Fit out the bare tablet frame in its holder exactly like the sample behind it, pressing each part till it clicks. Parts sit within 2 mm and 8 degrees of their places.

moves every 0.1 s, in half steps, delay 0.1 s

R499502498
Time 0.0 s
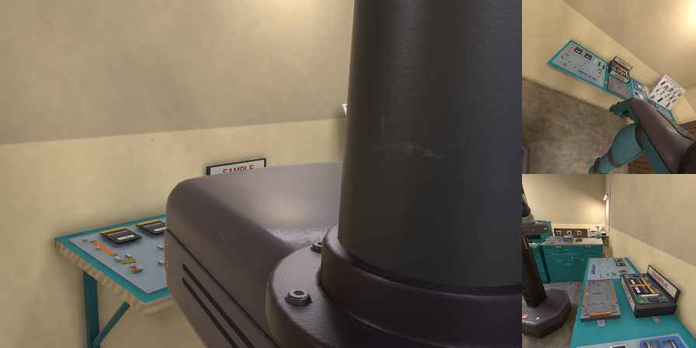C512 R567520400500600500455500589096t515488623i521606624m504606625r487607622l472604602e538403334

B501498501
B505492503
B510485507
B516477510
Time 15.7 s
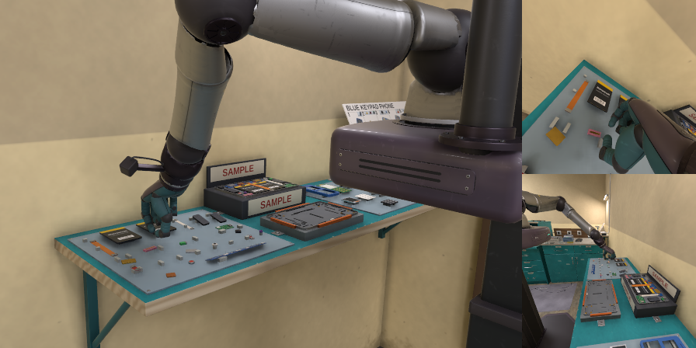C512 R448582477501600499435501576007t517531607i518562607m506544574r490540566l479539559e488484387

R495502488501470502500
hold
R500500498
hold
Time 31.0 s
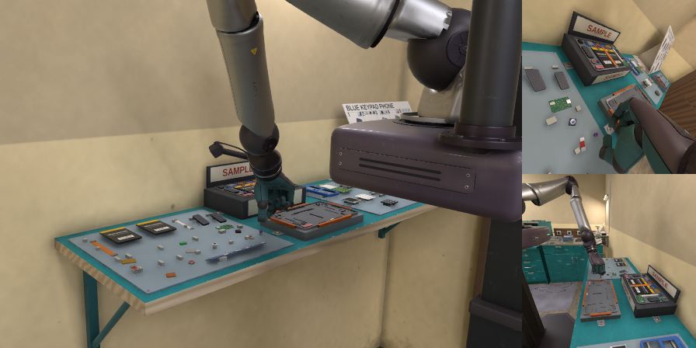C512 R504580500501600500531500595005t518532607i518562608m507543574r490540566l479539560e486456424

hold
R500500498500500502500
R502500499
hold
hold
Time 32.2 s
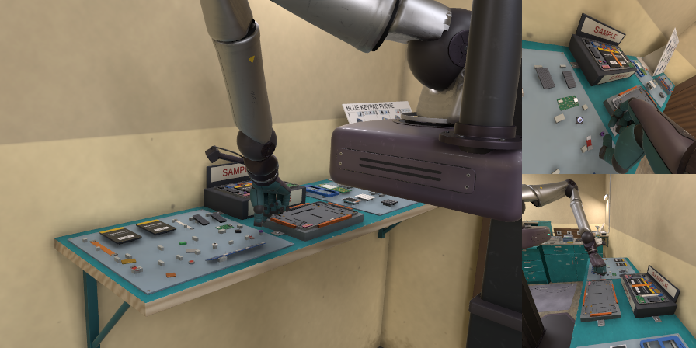C512 R503583500500600500529500596005t518532607i518562608m507543574r490540566l479539560e484461422

R502522499
R504514501
R502508500
hold
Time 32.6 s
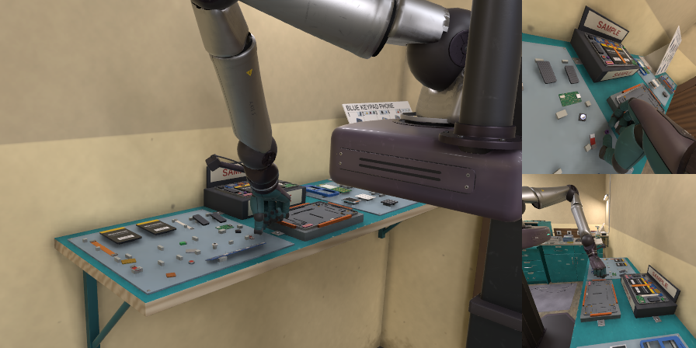C512 R503586500500600500529500596005t518532607i518562608m507543574r490540566l479539560e483465421

hold
hold
Rt500505500i500495500
hold
hold
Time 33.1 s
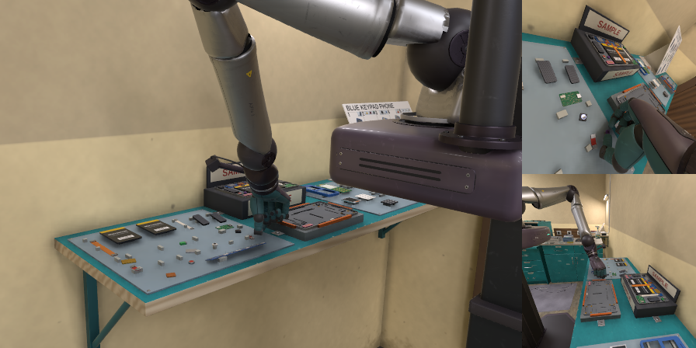C512 R503587500500600500529500596000t518535607i518558608m507543574r490540566l479539560e483466421

Ri501495500
Rt500501500i501495500
Rt500497500i500499500
Rt500500498i500499498m500500499r500500499l500500499
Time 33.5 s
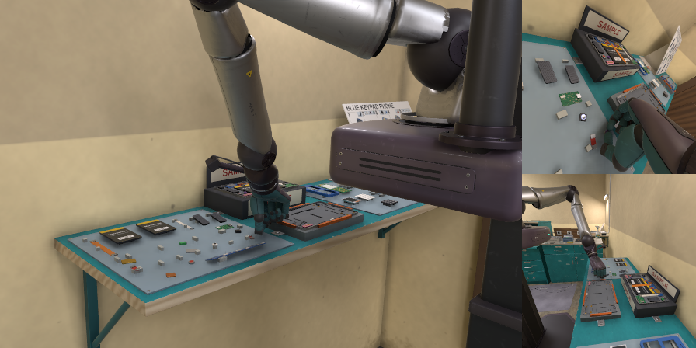C512 R503586500500600500529500596000t517536607i519555608m507543574r490540566l479539560e483466421

Rt500502497i500498498m500500497r500500497l500500497
Rt501504498i501496498
R504494499m500500497r500500497
R504490499m500500497r500500497l501501497
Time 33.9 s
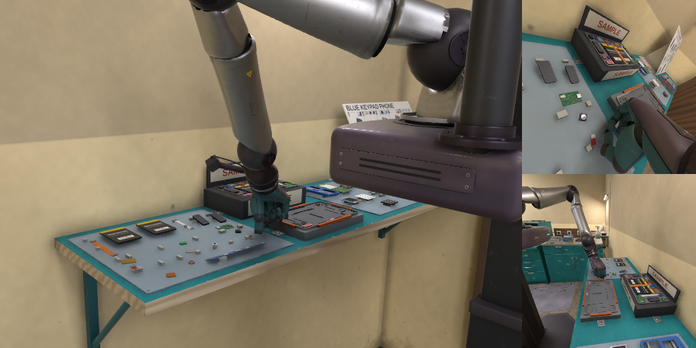C512 R503586500500600500529500596000t518536606i519554607m507543571r491540563l479539557e483465421

R502482500m500500497
R502478500t500504499m500500497r500500497
R502474500m500500497l500500498
R504474499
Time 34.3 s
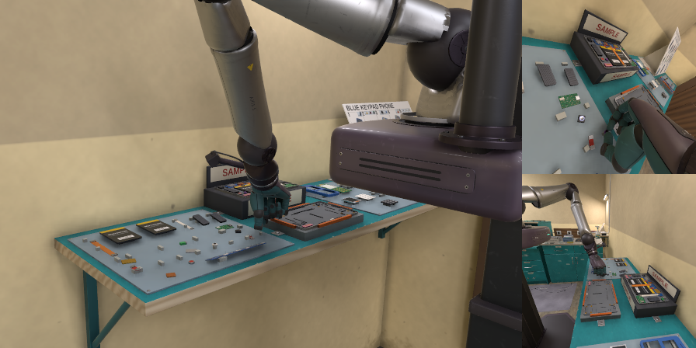C512 R503584500500600500528500596000t518536606i519554607m507543568r491540560l479540554e484463421

R502480499t500504498i500496499m500501498r499501498l500501498
hold
R502496500
hold
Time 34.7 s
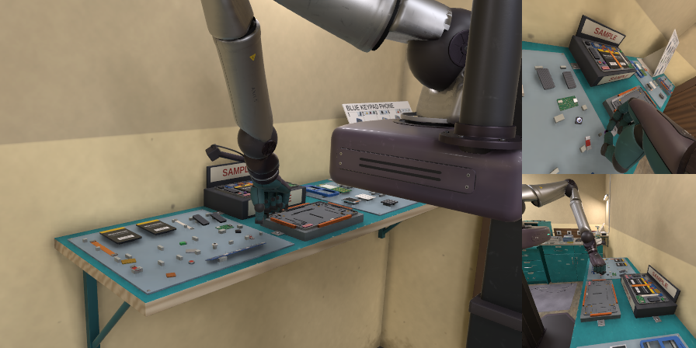C512 R503581500500600500529500596000t517536606i519554608m507544565r490541558l479541552e485459422

Rt501505498m500500499r500501499
hold
R510498502500498500500
R523494508500494500500
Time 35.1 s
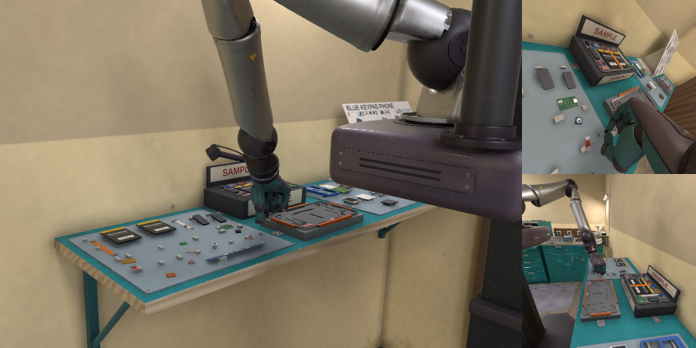C512 R504581500500600500528500596000t517536607i519554608m507544564r490542557l479541552e485459422

R550494516500486500500e483562461
R580496526500478500500e474618446
R599500533500472500500e473664450
R604498536502468500500e479680476
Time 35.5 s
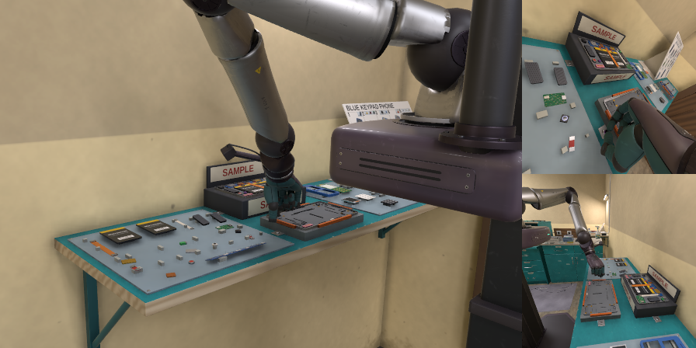C512 R515581504501600499518501598000t517536607i519554608m507544564r490542557l479541552e482475414

R591500533501472502500
R568502525501478502500
R542504514501486502500
R523504508
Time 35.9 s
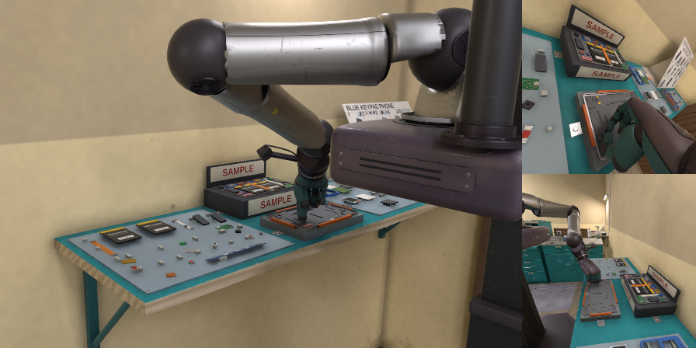C512 R527581509500600500504500600000t517536607i519554608m507544564r490542557l479541552e481496416

R510502502
hold
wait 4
R502502499
R502506499498500500500
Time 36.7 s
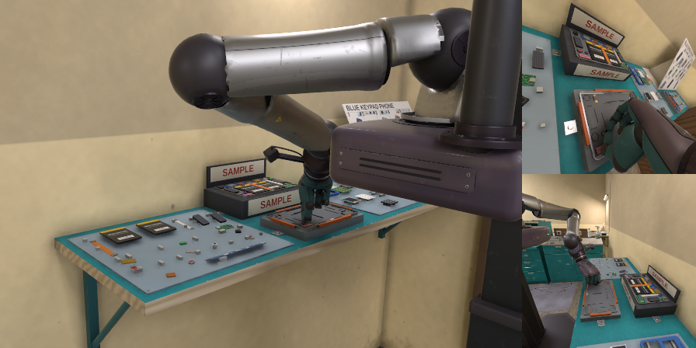C512 R528581509500600500503500600000t517536607i519554608m507544564r490542557l479541552e481498416

R502508499t501504498i501496497
R502508499
R502506499
hold
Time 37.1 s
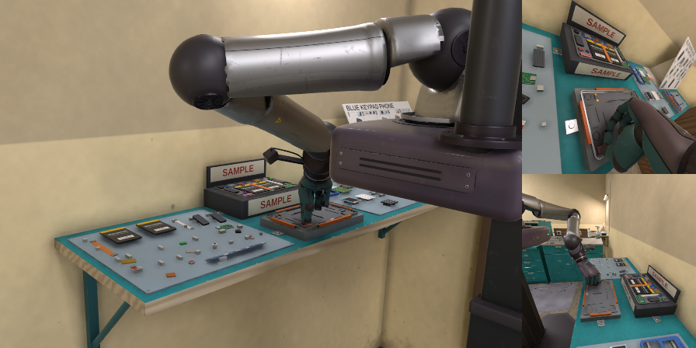C512 R528583509500600500503500600000t518536607i519554608m507544564r490542557l479541552e481499417

hold
hold
Rt500503498
Rt500501499i500499499
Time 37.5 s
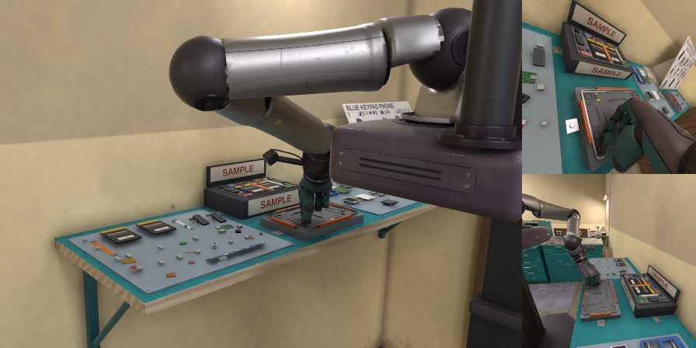C512 R528583509500600500503500600000t518536607i519554608m507544564r490542557l479541552e481499417

R502498500t500499500i500501500
Rt500497500i499504500
Rt500495501i499505500
Rt500498500i499505500m500499504r500499502l500499502
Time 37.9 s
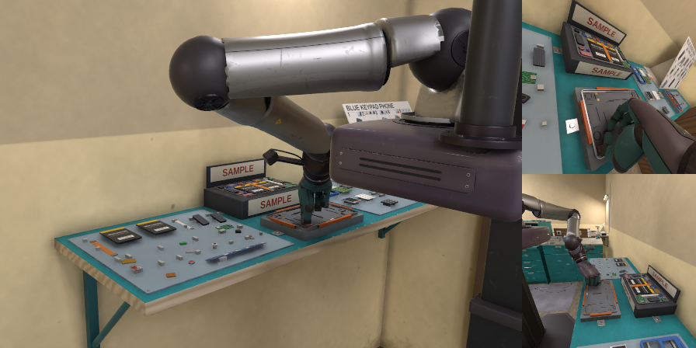C512 R528583509500600500503500600000t518535606i519556608m507544564r490542557l479541552e481499417

Rm500500506r500499504l500499503
Ri500502500m499500506
Rm499500506
Rm500500502r500500502l500500502
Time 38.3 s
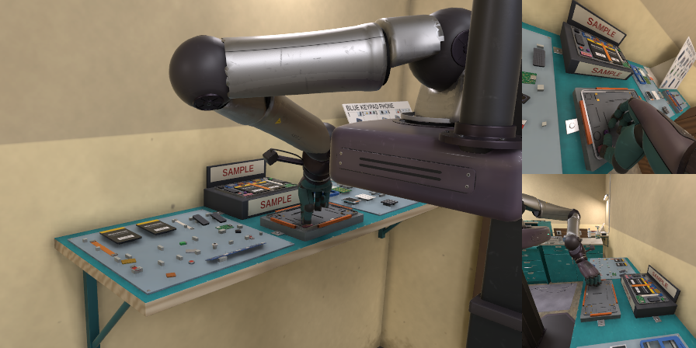C512 R528583509500600500503500600004t517533607i518560608m506544570r490541561l478540555e481499417

R504498501m500500502r500500502
R504494501m500500502
R504488499r500500502l500500502
R502480499r500500502
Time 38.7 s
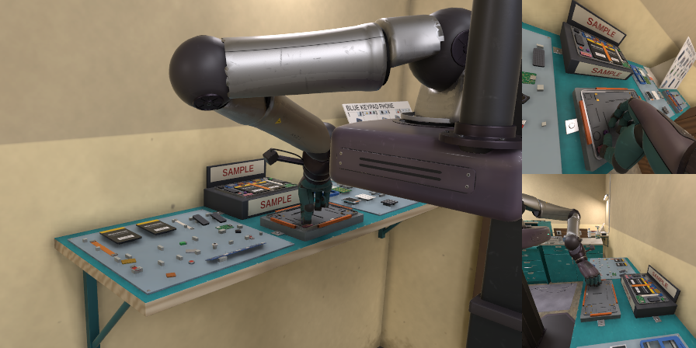C512 R528582509500600500503500600004t517533606i518560608m506543573r490541563l478540557e481498417

R502476499r500500502
R502480500r500500502l501500501
R502488500
hold
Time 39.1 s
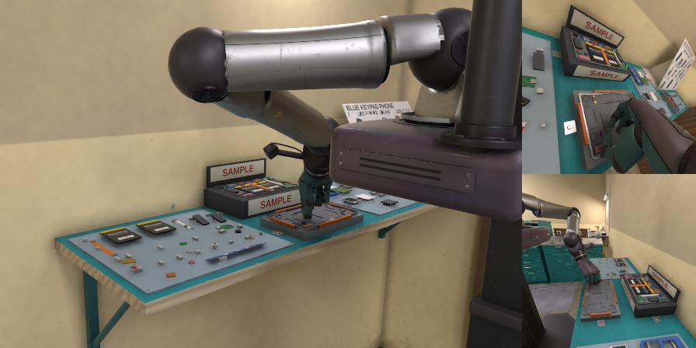C512 R528579509500600500503500600004t518533606i518560608m506543574r490541565l478540558e481496417

Rl500499501
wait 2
R500504498t500505500i500495500
R500510498
R499514498t500504500i500495500
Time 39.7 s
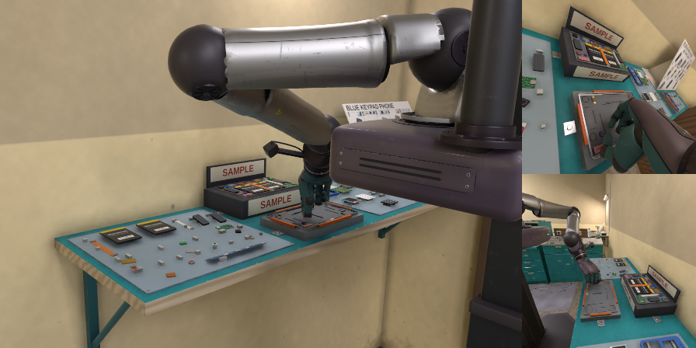C512 R528579508500600500503500600000t517537606i518557608m506543574r490541566l478539560e481496416

R500514498502500500500i501495500
Rt500501500i501495500
Rt500501500
R502500500t500503500
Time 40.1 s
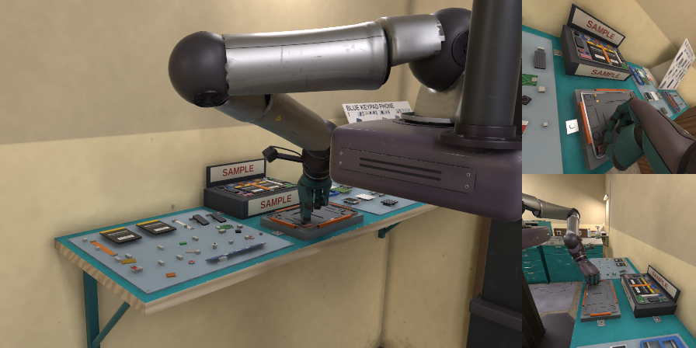C512 R528581508500600500503500600000t518539607i519552608m506543574r490541566l478539560e481498415

R502500500t500504500
Rt500502498i500497498
Rt501505496i501493496m500500497r500500497l501500497
R502502500t500502498i500496498
R502508500498500500500m500500497r500500497
R502514500t500502499m500500497r500500497l500501498
R504520501m500500497
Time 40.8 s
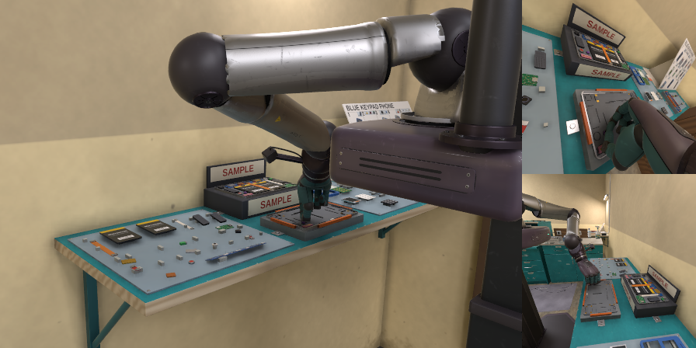C512 R527582508500600500503500600000t517540606i519551608m506544571r490540563l479539557e481498416

R504524499r500501498
R504530499t502513493i502489493
R503534497t504523485i505481485m500500499l500501499
Rt505528479i506476480m500500497r499501498l500501498
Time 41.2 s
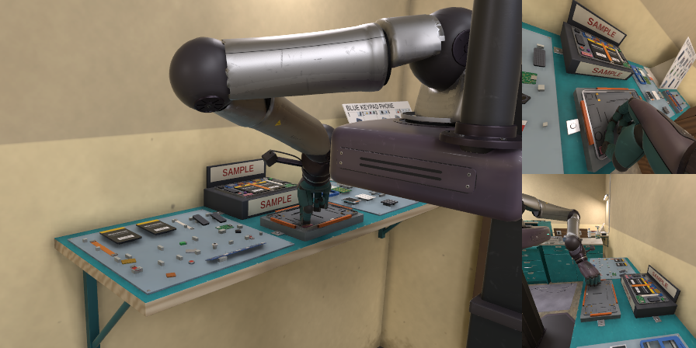C512 R528584509500600501503499600000t518539604i520550605m506544568r490541561l479540555e481500416

R500524498t505528480r500500497
R500508498i506476482m500500497r500501497l500501498
R502500499499498498500t505527481m500501498l500501498
R506498501t505527480i506476480m500501498r500501498l500501498
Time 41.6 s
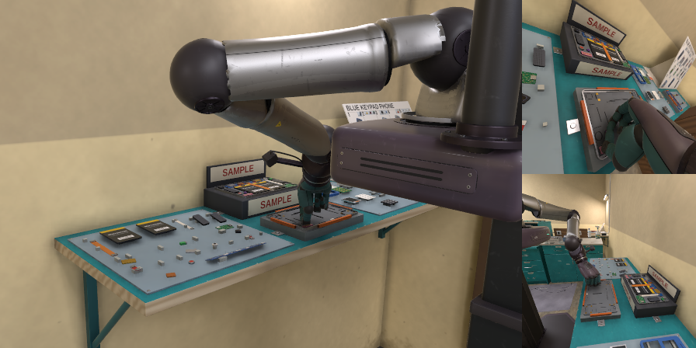C512 R528583509500600500503500600000t517541605i520550606m506544565r490542558l478541553e481500416

R506488501m500501498
R508468502t505527478i506476478
R504458501t505525480i506478480
Rt504523482i505479482
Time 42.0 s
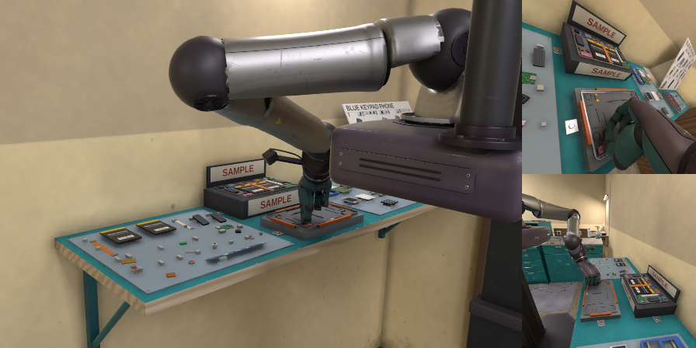C512 R528581509501600500503500600000t517542606i519551607m506545563r490543556l478542551e481497416

R502486499t504522483i505480483m500500501
Rr499500501
Rl501500501
Rt505523482i505479482
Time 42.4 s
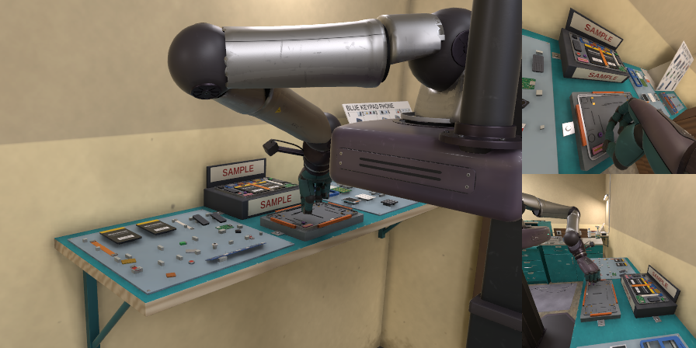C512 R528578509501600500503500600000t517542606i519551607m506545564r490542557l478542552e480495416

hold
Rt504519485i505482485m500501498r500501498l500501498
Rt503515488i504486489m500501497
Rt502512490i503489491r500501498
Rt502509492i503492493m500501497r500501498l499501498
Rt502507494i502495495l499500499
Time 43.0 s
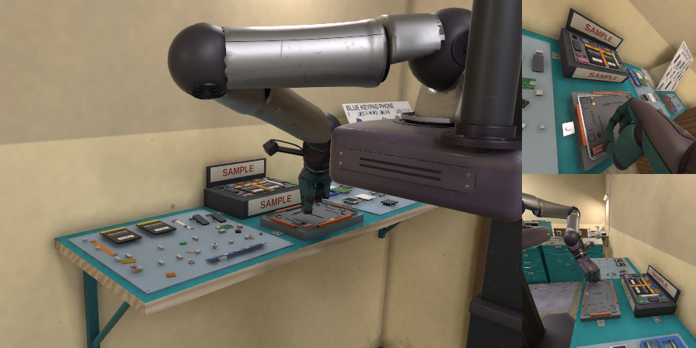C512 R528578509501600500503500600000t517541606i519550607m506546561r490543555l478543550e480495416

R494496492t501503496i501498497m500499501r500499500l500499500
R482490483500498500500t500494500i500508501m500497507r500496503l501498503
R458490463500494500500t499487502i496515503m500498510r500497511l502496508
R436494443500492500500t499486502i497516503m500499511l502497509
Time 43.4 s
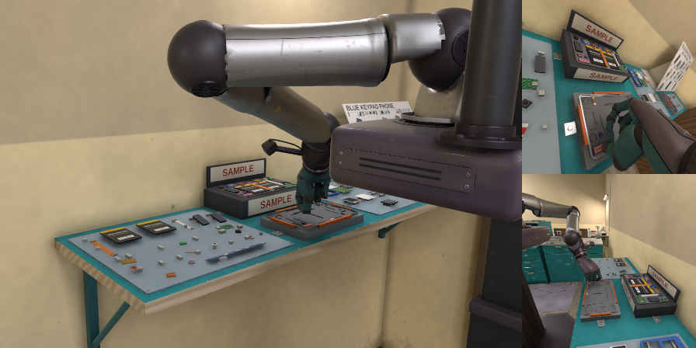C512 R526577507501600500502500600000t518539604i521554606m507544564r490541556l477541551e481492412

R414500423500488502500t500491501i498510501m500500509r500500507
R400502412500486502500t500497500i499503500
R393504406500486502500r500500501l500500501
R390506403500486500500t500501500i500498500r500500501
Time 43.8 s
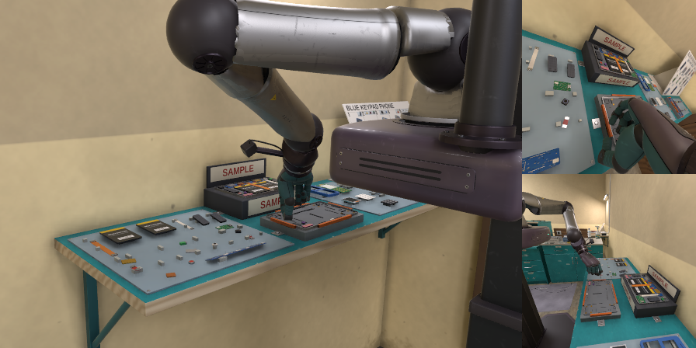C512 R511577494500600500495500600013t517527606i518567608m506544574r490540565l479539559e486482394

R390508403500486500500t500501501e543410434
R390508403500486500500t500502501e540406454
R388508402498486501500e536412472
R390508405498486501500e530422487
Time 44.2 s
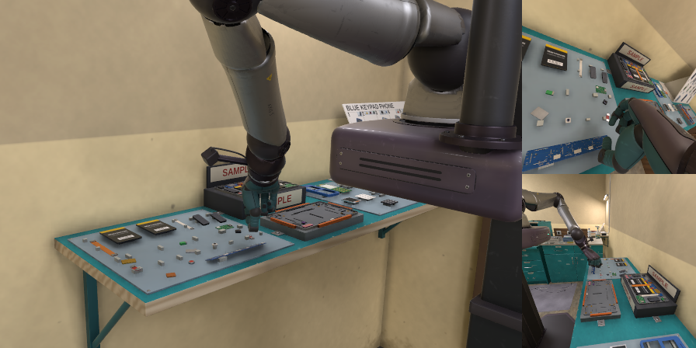C512 R492578478500600500487500599011t517529607i518565608m506544575r490540566l479539559e493467385

R396510411500486502500i499499500e523436499
R409512420500488500500t500501500e515452508
R431514438500490500500e508472508
R455514458i500499500e501490506
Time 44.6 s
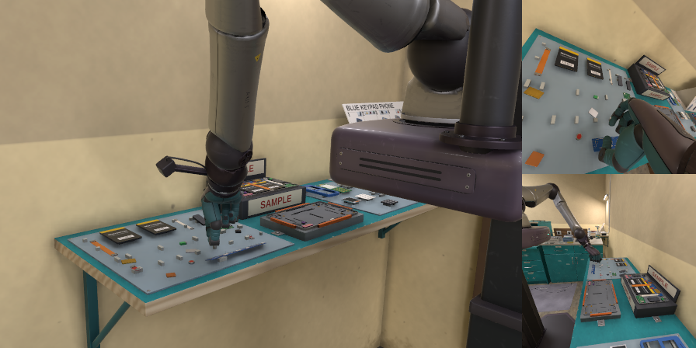C512 R475580463500600500480500598009t517530607i517564608m507544575r490540566l479539559e496458385

R477510478e499500504
R490506491
hold
hold
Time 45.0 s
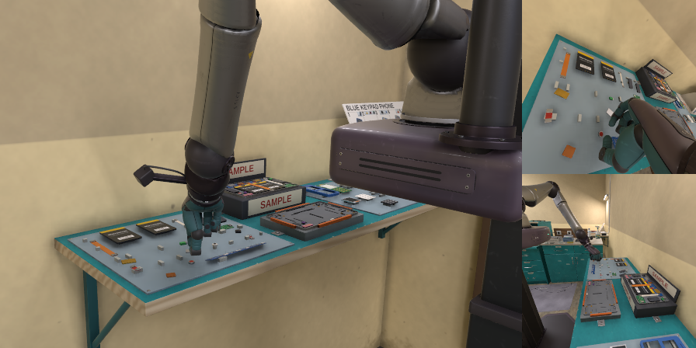C512 R470582459500600500478500597008t517530607i518564608m507544575r490540566l479539559e496458385

hold
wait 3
R502510500
R504522501500498500500
R502528500
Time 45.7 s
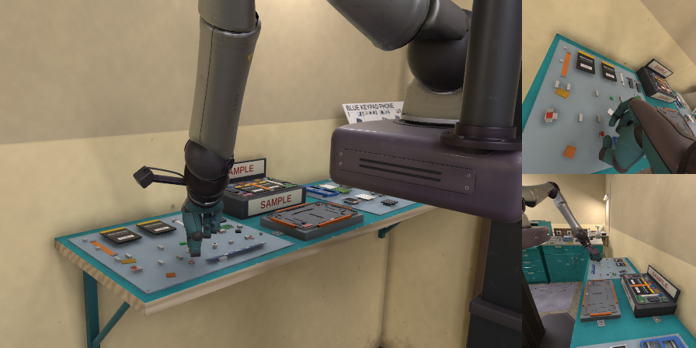C512 R470584459500600500477500597008t517530607i518564608m507544575r490540566l479539559e495460385

R502526500
R502522500
R504516501
hold
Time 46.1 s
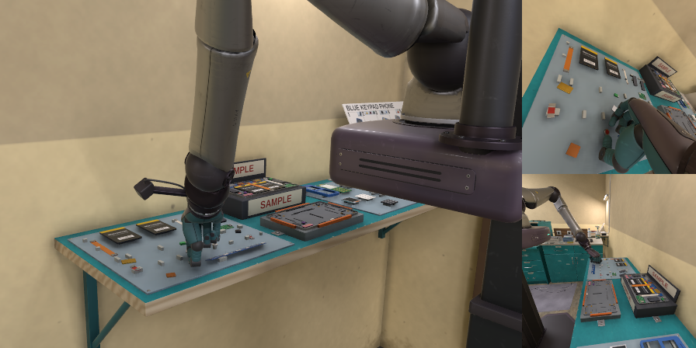C512 R470588459500600500477500597008t517530607i518564608m507544575r490540566l479539559e494465383

R502504500
hold
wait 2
Rt500504500i500495501
hold
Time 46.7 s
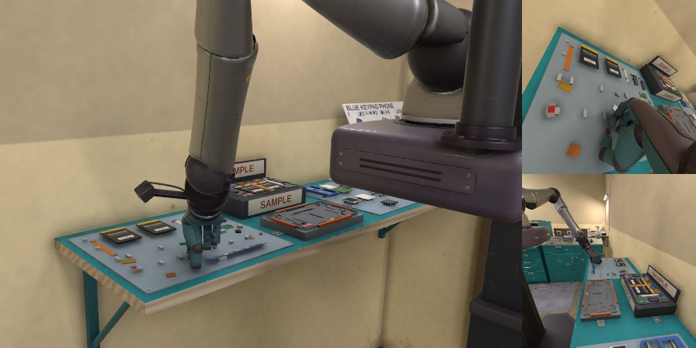C512 R470588459500600500477500597007t517531607i518563608m507544575r490540566l479539559e494466383

hold
Rt500503500i500495500
Ri500495500
Rt500497500
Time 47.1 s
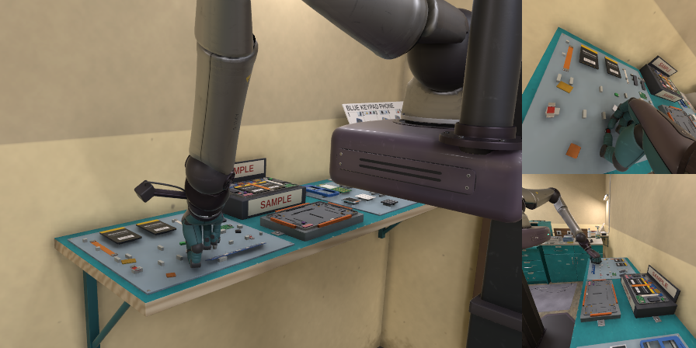C512 R470588459500600500477500597001t517535607i518557608m507544575r490540566l479539559e494466383

Rt500499499i500499499m500500499
Rt501503497i501498498m500500497r500500497l501501498
R502498499
R502492499t501504498i500497499m500500497r500500497l501500497
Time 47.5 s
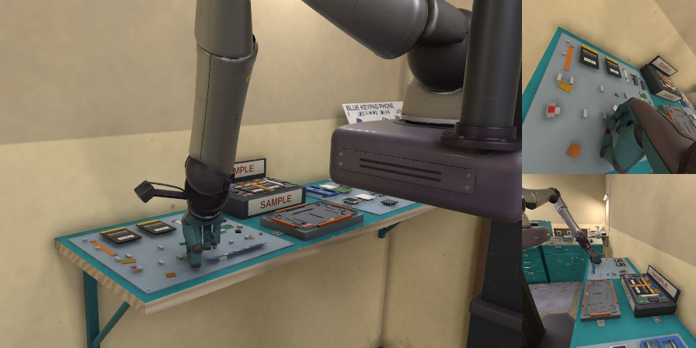C512 R470589459500600500477500597001t517534606i519556607m507544573r490540565l479539558e494466383

R502486500m500500497r500500497l500500498
R504482501t500503499m500500497l500500498
R504476501m500500497r500500497l500500498
R504472501i501496498m500500497r500500497l500501498
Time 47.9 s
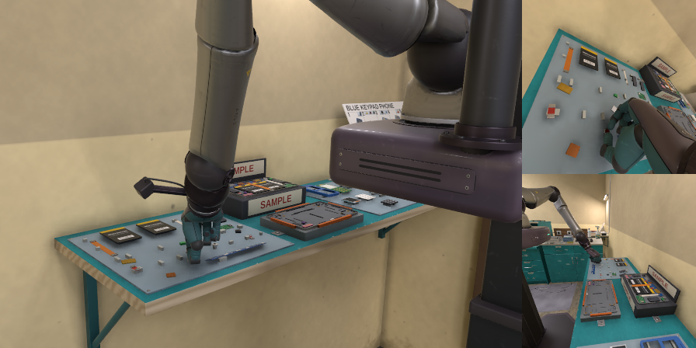C512 R470587459500600500477500597000t518535606i519556608m507544569r490540561l479540556e494464383

R502476500m500500497l500501498
R502484500
Rt500504499m500501498r500501499l500501498
hold
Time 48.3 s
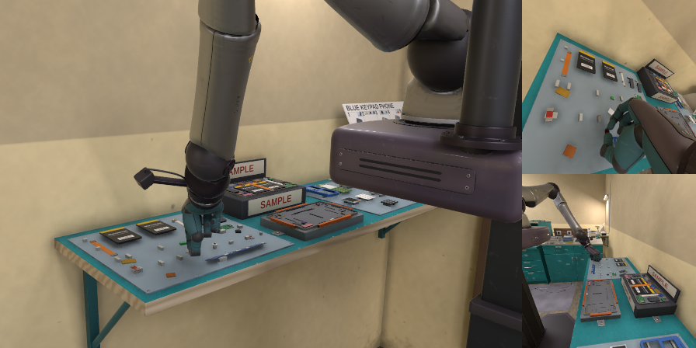C512 R470583459500600500477500597001t517535606i519556608m507544566r490540559l478541553e495459385

hold
Ri500497499r500501499
Rt500502499m500499501r500501500l501500501
Rm500499502r500500501l501499502
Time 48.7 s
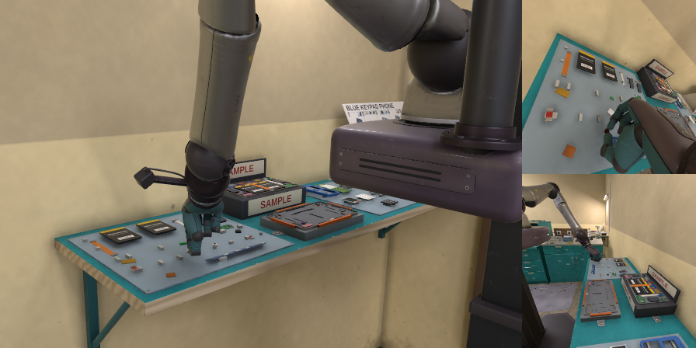C512 R470583459500600500477500597001t517535607i519556608m507545565r490542558l478541552e495459385

R500498500t501502499r500500502
Rm500500502
hold
hold
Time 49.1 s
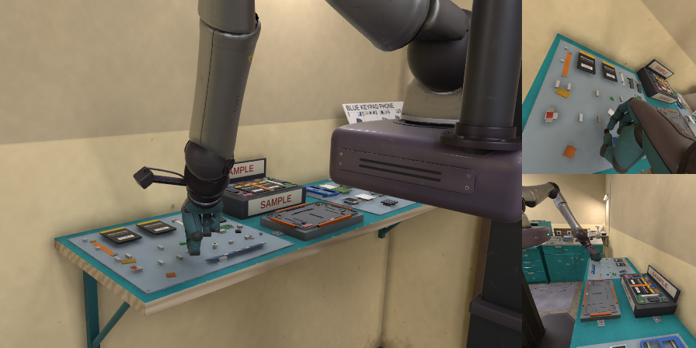C512 R470583459500600500477500597000t518534607i519556608m507544567r490542560l479540554e495459385

hold
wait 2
Re496488516
hold
Re492478531
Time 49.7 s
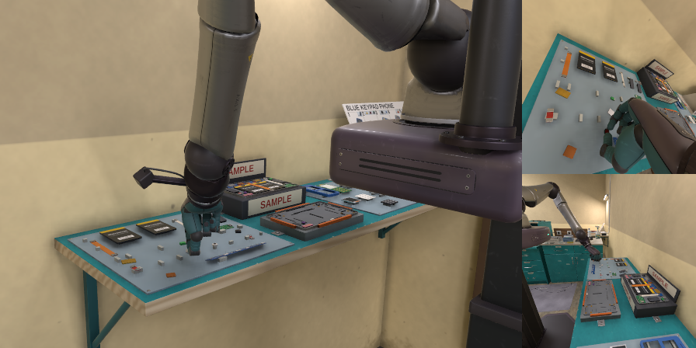C512 R470583459500600500477500597000t518534607i519556608m507544568r490542560l479540554e495458386

hold
Re491468551
R506498501e492466558
R516492512500496500500e494474542
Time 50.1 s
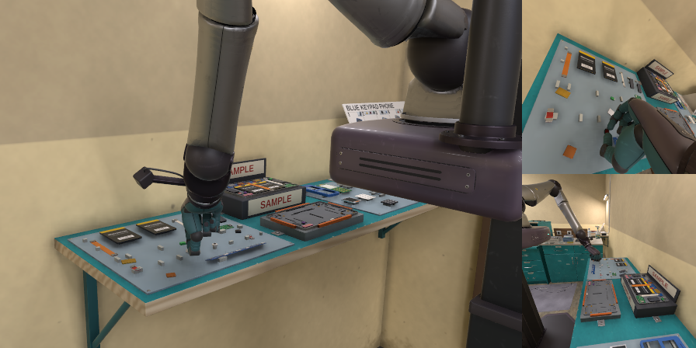C512 R470583459500600500477500597000t518534607i519556608m507544568r490542560l479540554e494454393

R529488524500494500500e496480532
R548488539500490498500
R562490548500486500500
R570492560500480500500
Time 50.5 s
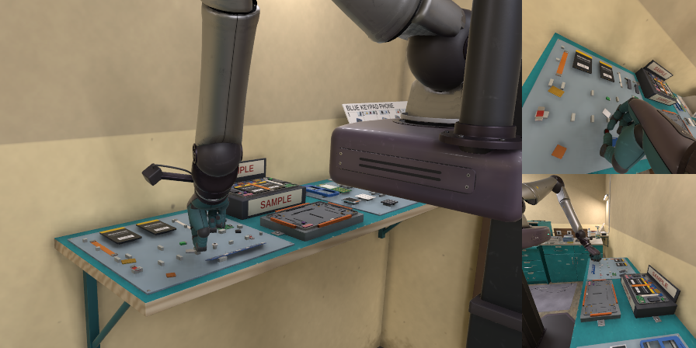C512 R475581464501600501473500596000t518534607i519556608m507544568r490542560l479540554e492448406

R587492575498474501500
R604492589498468501500
R620494600498466501500
R625496605498464501500
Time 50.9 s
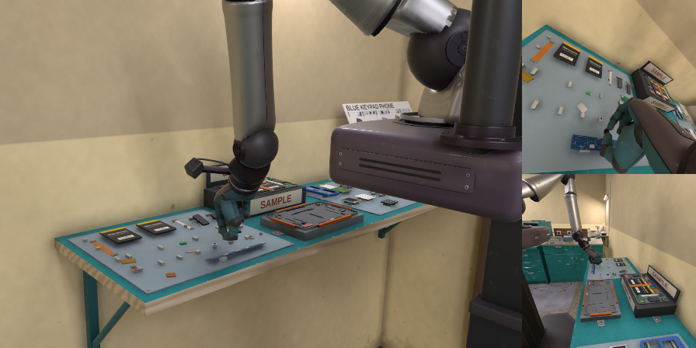C512 R490580477501600500459500591000t518534607i519556608m507544568r490542560l479540554e495443440

R626498605500464502500e569510686
R627498603500464502500t500503499l500500501e585512671
R621500594498468500500i501496498e598510652
R606502582498472500500t500504498m500500499r500500499l500500499
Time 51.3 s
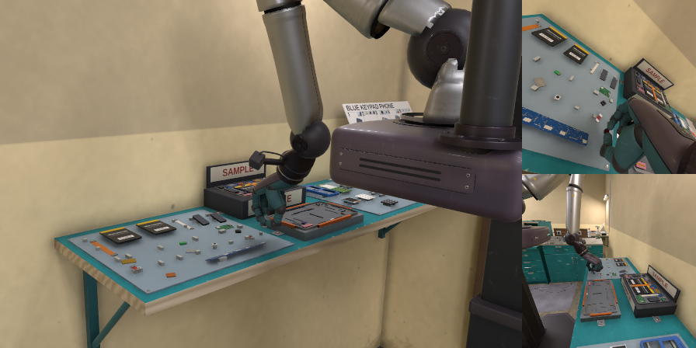C512 R510580495500600500441500581000t518534607i519556608m507544568r490542560l479540554e508444470

R579506563500478500500m500500498
R553510542500486500500t500505498r500501498l500501498
R528508521500492500500m500501498
hold
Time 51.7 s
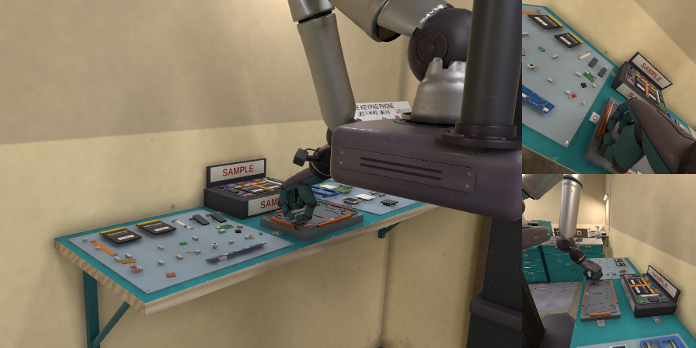C512 R523581506500600500432501573000t518534607i519556608m507544566r490542558l478541553e518446483

hold
Rt500503498
Ri500497498m500499501r500499501l501499501
Rm500499502
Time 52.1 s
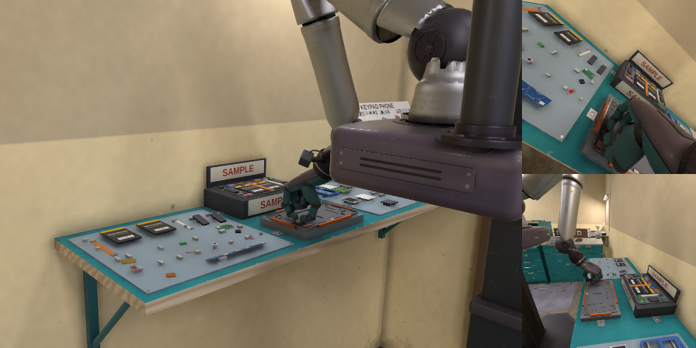C512 R524581506500600499432501573001t517535607i519556608m507545565r490542558l478541553e518447483

Rr500499502l501499502
Rm500500502
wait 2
R500502498
R499506498501500502500
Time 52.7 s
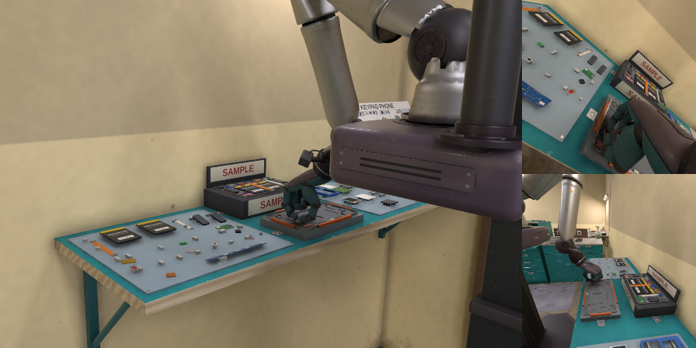C512 R524581506500600499432501573000t517534607i519556608m507544567r490541560l479540555e518447483

R499508498
R500508498
R502506499
hold
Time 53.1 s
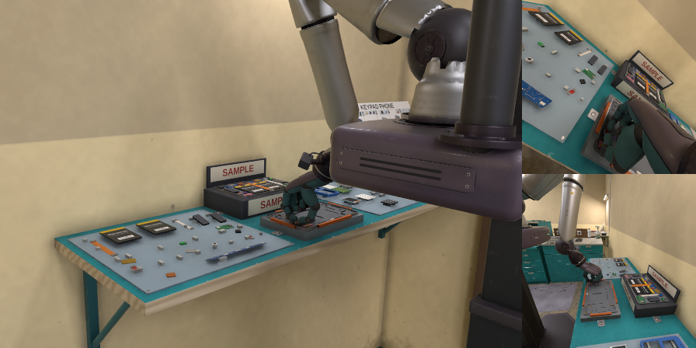C512 R523583506500600500432500573000t517534607i519556608m507544567r490541560l479540555e518449484

hold
hold
Rt500502499i500498499
Rt500501500i500499500
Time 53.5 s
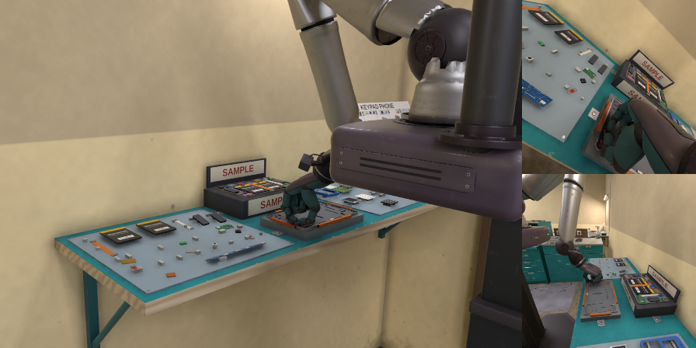C512 R524583506499600500432500573000t517534607i519556608m507544567r490541560l479540555e518449484

Rt500499500i500501500
Rt500496501i500503500
Rt500495500i499505500
Rt500498500i499505500m500500502r500500502l500500502
